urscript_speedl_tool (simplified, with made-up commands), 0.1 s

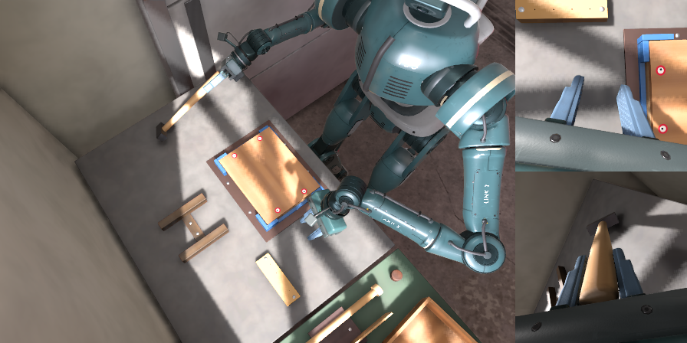R -208 1055 740, -79 40 -46, -10 66 74, 29. L 86 1079 286, -42 89 -16, -36 1 93, 41. Base. Camera 1185, -5 92 39, 100 5 0

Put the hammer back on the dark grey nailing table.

right: speedl(in_tool([-0.039, -0.011, -0.002, -0.02, 0.03, -0.72]), a=5)
right: rq_move(255)
left: speedl(in_tool([0.000, 0.000, 0.000, 0.00, 0.00, 0.00]), a=5)
left: rq_move(161)
set_base([0.000, 0.000, 0.00])
